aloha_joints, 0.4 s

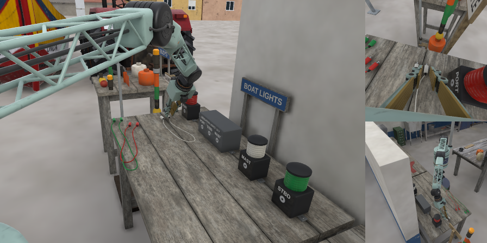R joints 43 79 44 -138 -41 -79, 1000 -690 45, 56 8 -83, 14 -99 -1, 26. Torso joints 246. Camera -251 -225 599, 83 -36 -42, -39 -92 3
[0.743, 1.387, 0.775, -2.411, -0.717, -1.381, 0.15, 0.246]

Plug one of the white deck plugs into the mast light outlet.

[0.739, 1.408, 0.757, -2.391, -0.702, -1.396, 0.15, 0.246]
